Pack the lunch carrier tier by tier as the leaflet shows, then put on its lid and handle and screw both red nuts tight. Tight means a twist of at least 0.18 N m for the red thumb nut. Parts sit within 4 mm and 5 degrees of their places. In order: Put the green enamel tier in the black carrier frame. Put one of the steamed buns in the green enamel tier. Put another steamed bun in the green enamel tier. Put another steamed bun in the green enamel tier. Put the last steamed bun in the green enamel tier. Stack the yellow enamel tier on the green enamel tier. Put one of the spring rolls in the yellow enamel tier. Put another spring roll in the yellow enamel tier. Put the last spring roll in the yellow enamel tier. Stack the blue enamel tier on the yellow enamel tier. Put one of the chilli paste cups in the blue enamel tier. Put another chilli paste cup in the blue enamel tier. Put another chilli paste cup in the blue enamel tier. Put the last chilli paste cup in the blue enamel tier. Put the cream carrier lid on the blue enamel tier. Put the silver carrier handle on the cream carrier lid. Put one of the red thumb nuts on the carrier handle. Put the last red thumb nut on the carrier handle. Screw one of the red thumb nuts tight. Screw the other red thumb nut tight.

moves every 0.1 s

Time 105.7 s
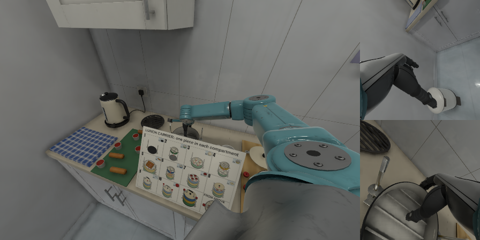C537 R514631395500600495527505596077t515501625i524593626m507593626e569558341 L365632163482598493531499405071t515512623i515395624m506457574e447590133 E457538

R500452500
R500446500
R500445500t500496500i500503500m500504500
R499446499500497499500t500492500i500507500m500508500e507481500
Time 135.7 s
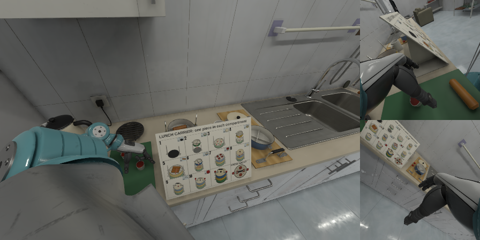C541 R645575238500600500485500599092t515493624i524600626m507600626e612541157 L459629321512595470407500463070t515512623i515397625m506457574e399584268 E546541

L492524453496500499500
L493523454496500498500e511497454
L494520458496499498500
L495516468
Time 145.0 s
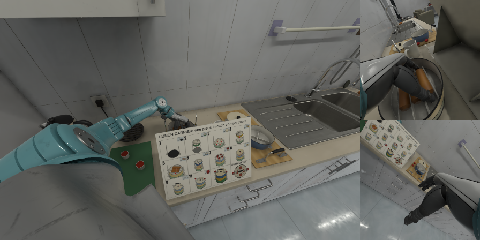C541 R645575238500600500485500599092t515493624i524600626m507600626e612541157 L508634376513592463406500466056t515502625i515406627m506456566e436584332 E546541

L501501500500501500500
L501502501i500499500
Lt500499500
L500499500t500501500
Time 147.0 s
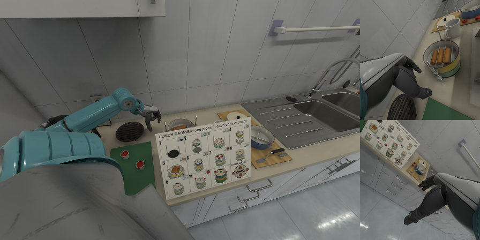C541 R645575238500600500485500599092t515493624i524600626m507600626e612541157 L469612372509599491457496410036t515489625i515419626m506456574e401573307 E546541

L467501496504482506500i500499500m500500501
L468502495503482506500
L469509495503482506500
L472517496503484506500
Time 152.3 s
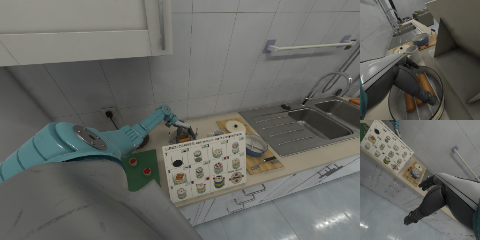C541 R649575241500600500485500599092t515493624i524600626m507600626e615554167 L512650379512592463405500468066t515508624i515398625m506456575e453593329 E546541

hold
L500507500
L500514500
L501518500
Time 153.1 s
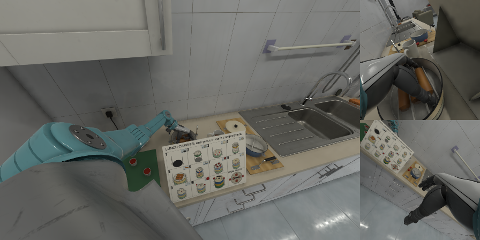C541 R649575241500600500485500599092t515493624i524600626m507600626e615554167 L512660379513592463405500468065t515508624i515399625m506456575e459592330 E546541

hold
hold
Lt500497500i500503500
Lt500494500i500506500
Li500506500
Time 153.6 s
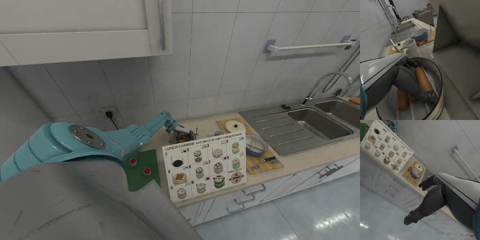C541 R649575241500600500485500599092t515493624i524600626m507600626e615554167 L512661379512592463405500468060t515505624i515402625m506456575e459592330 E546541

Lt500495500i500505500
Lt500497501i500504501m500500499
Lt500495501i500505501m500500497
hold
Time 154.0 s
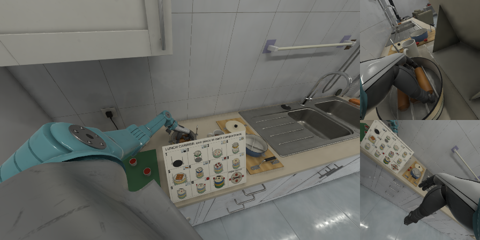C541 R649575241500600500485500599092t515493624i524600626m507600626e615554167 L512661379512592463405500468058t515504624i515404625m506456574e459592330 E546541

Lt500493501i500507501m500500497
Lm500500497
hold
Lm500500497
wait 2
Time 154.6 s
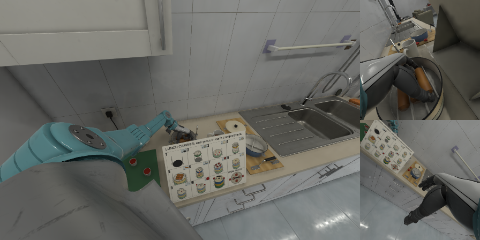C541 R649575241500600500485500599092t515493624i524600626m507600626e615554167 L512661379512592463405500468055t515502625i515406626m506456568e459592330 E546541

L499499500m500500498
L499498500
L498499500
hold
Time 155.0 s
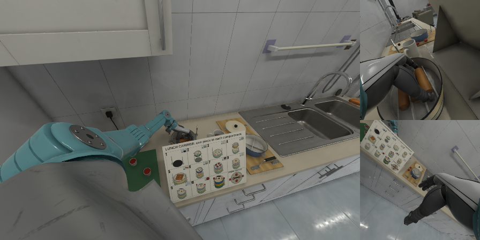C541 R649575241500600500485500599092t515493624i524600626m507600626e615554167 L512660379512592463405500468054t515501625i515407626m506456566e458593330 E546541

L499501500
L500501500t500498500i500502500
L500501500t500501500i500499500
hold
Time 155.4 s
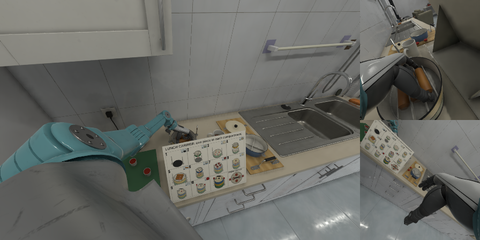C541 R649575241500600500485500599092t515493624i524600626m507600626e615554167 L511661379512592463405500468055t515501625i515406626m506456566e458593330 E546541

Lt500502500i500498500
Lt500503500i500498500
Lt500503500i500497500
Lt500504500i500495500m500500503
Li500496500m500500505
Lt500502500i500497500m500500506
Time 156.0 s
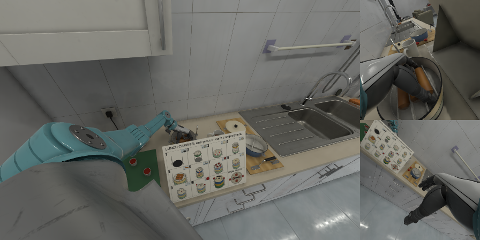C541 R649575241500600500485500599092t515493624i524600626m507600626e615554167 L511661379512592463405500468064t515507625i515399625m506456569e458593330 E546541

Lm500500505
L500493500t500501500
L500482500
L499467500
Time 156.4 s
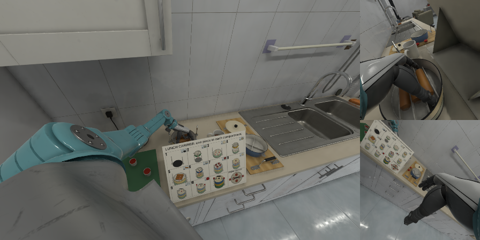C541 R649575241500600500485500599092t515493624i524600626m507600626e615554167 L511657379512592463405500468065t515508624i515399625m506457574e456593329 E546541

L499454500500499500500
L492451499501495501500t500495500i500507500
L482457497502490503500t500489500i500513500
L474471496502485504500t500488500i500512500
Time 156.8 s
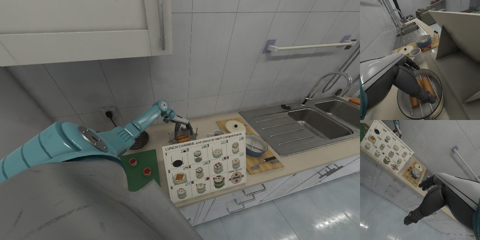C541 R648575241500600500485500599092t515493624i524600626m507600626e615554167 L508639379513593466408498461056t515503625i515406625m506457574e443592327 E546541

L470486496503482504500t500489500i500512500
L469496496504482505500t500490500i500506500
R500500500 L468501496504482505500t500495500i500505500
L468502496504481505500t500496500
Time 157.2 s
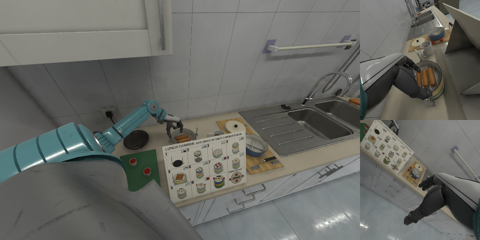C541 R649575241500600500485500599092t515493624i524600626m507600626e615554167 L495635378514596475421495438038t515490625i515417625m506457574e427592319 E546541

L468503495504481506500t500499500i500503500e477503474
L469502495504481506500t500496500i500506500m500500498
L469502496504481506500t500501500i500501500m500500501
L469503496504481506500t500499500i500498500m500500501
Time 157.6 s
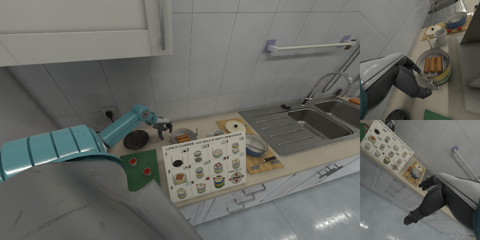C541 R648575241500600500485500599092t515493624i524600626m507600626e615554167 L482636376512598485442494419034t515488625i515421625m506457573e418593308 E546541

L468503496504481506500
L468502496504482506500
L469502496504482506500
L469503496504481506500
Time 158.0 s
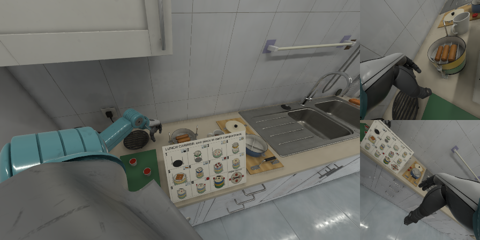C541 R648575241500600500485500599092t515493624i524600626m507600626e615554167 L469637375507600493466496406035t515488625i515418625m506456574e415596297 E546541

L469503496504481506500
L473502496504483505500
L479502497503487504500
L486501499502492503500
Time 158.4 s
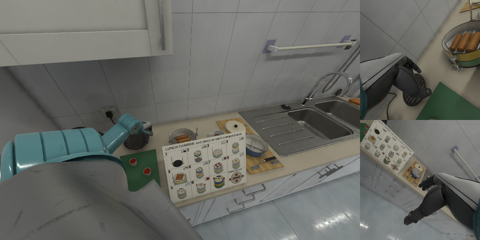C541 R648575241500600500485500599092t515493624i524600626m507600626e615554167 L457638374501600500490500401035t515488625i515418625m506456574e415598289 E546541

R500500500
L499501500500499501500
hold
L500500499
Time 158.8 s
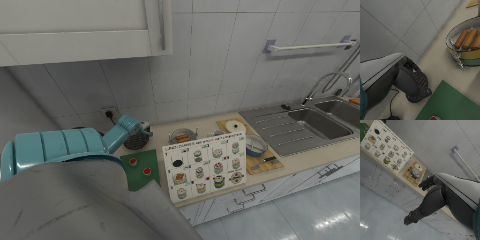C541 R648575241500600500485500599092t515493624i524600626m507600626e615554167 L455638374500600500493500400035t515488625i515418625m506456574e415599288 E546541

hold
L500500500 E499500
E486500
E461502
E429503
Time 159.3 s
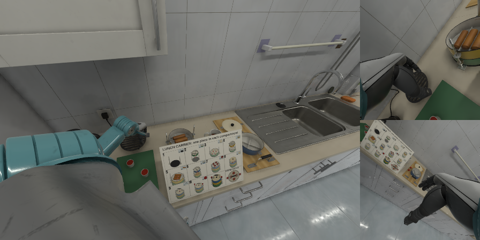C541 R648575249500600500479500598092t515493624i524600626m507600626e619554173 L448638371500600500498500400035t515488625i515418625m506456574e412599283 E542541

E397505
E371506
E354506
E347506
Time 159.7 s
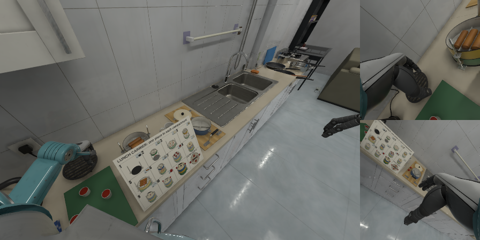C542 R621575318500600500435500576092t515493624i524600626m507600626e632554237 L387638328500600500547500412035t515488625i515418625m506456574e398598234 E514543

E350506
E363506
E385505
E415504
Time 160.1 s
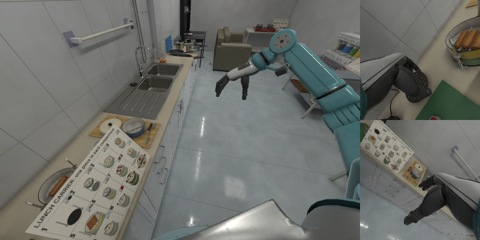C544 R549574371500600500403500525092t515493624i524600626m507600626e605553311 L352637245500600500589500455035t515488625i515418625m506456574e415598174 E479544

E450503
hold
hold
hold
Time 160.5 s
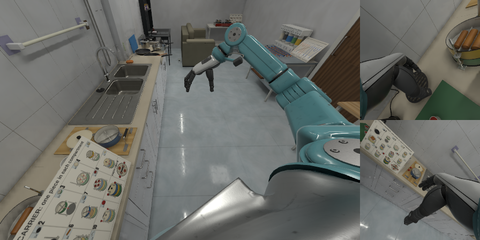C544 R525574377500600500400500508092t515493624i524600626m507600626e590553328 L352637219500600500596500470035t515488625i515418625m506456574e426598161 E469545

hold
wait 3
B500498503
B501495509
B502491516
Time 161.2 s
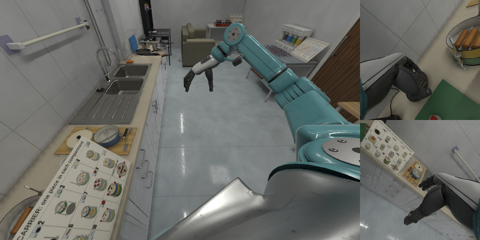C544 R524574377500600500400500507092t515493624i524600626m507600626e590553329 L352637219500600500596500471035t515488625i515418625m506456574e427598161 E469545

B503487522
B504483528
B505479534
B506476540
